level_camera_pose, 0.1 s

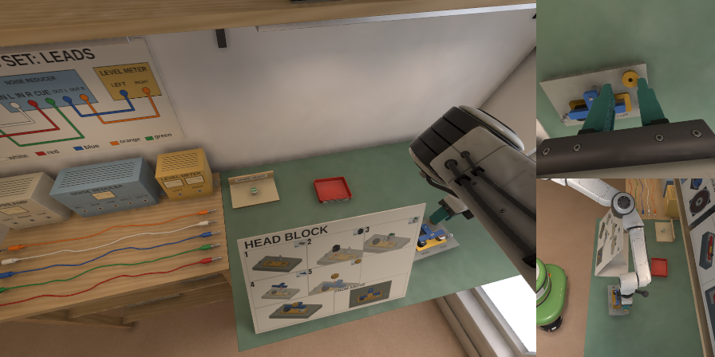R 541 613 304, 0 100 0, 96 0 29, 32. Base. Camera 680, 0 80 60, 100 0 0
R635653326500600500596500529032 B500500500

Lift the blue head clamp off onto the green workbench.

R629650323500600500596500529032
